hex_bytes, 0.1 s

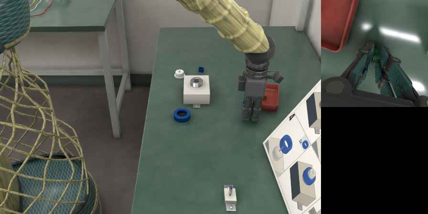R 256 734 923, 0 100 -1, -13 -1 -99, 14. Base. Camera 764, -3 60 80, 100 4 0

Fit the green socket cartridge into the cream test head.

8038047BF7F7808847FFF800800800
